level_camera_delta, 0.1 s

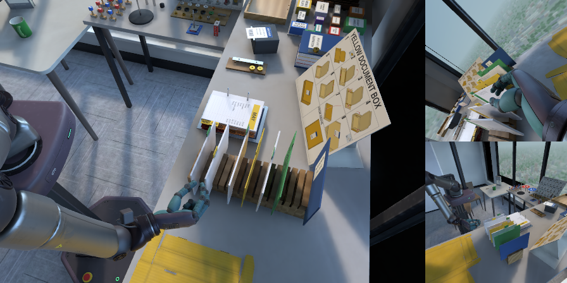R -52 680 293, 40 11 91, 91 3 -40, 9, tips 15 35 124, 23 58 125, 6 59 125, -10 40 66, -21 39 60. Base. Camera 882, -1 84 54, 100 2 0

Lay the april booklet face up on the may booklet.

R503547506496500497501t500500500i500500500m500500500r500500500l500500500 B500500500
